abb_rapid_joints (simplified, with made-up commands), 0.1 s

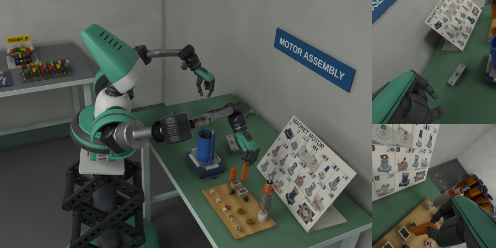R joints -43 141 51 95 84 -91 103, 557 -283 178, -9 -6 -99, 52 -85 0, 0, tips 15 38 124, 16 57 125, 6 45 63, -10 42 56, -22 42 51. L joints 105 66 -73 119 -94 76 -150, 478 182 242, 0 -1 -100, -91 42 0, 8, tips 15 -31 124, 15 -63 126, 7 -44 74, -10 -40 66, -22 -39 59. Torso joints 232. Base. Camera 75 -1472 1161, 16 83 -54, 99 -17 3
T_ROB_R: MoveAbsJ [-43.3,141.1,50.6,94.6,83.7,-90.5,102.6], v10, fine, tool0;
T_ROB_R: g_MoveTo 0.0;
T_ROB_R: Set_thumb [14.8,38.2,124.1];
T_ROB_R: Set_index [15.9,57.1,124.9];
T_ROB_R: Set_middle [6.5,44.8,62.9];
T_ROB_R: Set_ring [-9.8,42.1,56.5];
T_ROB_R: Set_little [-22.1,41.9,50.7];
T_ROB_L: MoveAbsJ [105.2,66.5,-73.4,119.0,-93.9,76.1,-150.0], v10, fine, tool0;
T_ROB_L: g_MoveTo 7.6;
T_ROB_L: Set_thumb [15.4,-31.0,124.1];
T_ROB_L: Set_index [15.3,-63.3,125.5];
T_ROB_L: Set_middle [6.7,-43.9,74.3];
T_ROB_L: Set_ring [-9.7,-40.4,66.2];
T_ROB_L: Set_little [-21.6,-39.2,59.3];
Set_torso [231.7];
Set_base [0.0,0.0,0.0];

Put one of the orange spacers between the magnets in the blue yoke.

T_ROB_R: MoveAbsJ [-39.8,139.2,51.9,98.4,83.2,-88.9,95.6], v200, fine, tool0;
T_ROB_R: Set_thumb [17.0,57.0,116.9];
T_ROB_R: Set_index [18.8,39.1,117.5];
T_ROB_R: Set_middle [6.5,45.5,62.4];
T_ROB_R: Set_ring [-9.8,42.7,55.8];
T_ROB_R: Set_little [-21.8,41.9,50.5];
T_ROB_L: g_MoveTo 7.3;
T_ROB_L: Set_thumb [15.4,-31.3,124.2];
T_ROB_L: Set_index [14.8,-62.4,125.0];
T_ROB_L: Set_ring [-9.6,-40.3,66.1];
T_ROB_L: Set_little [-21.2,-38.9,58.7];
Set_base [0.1,0.0,0.0];
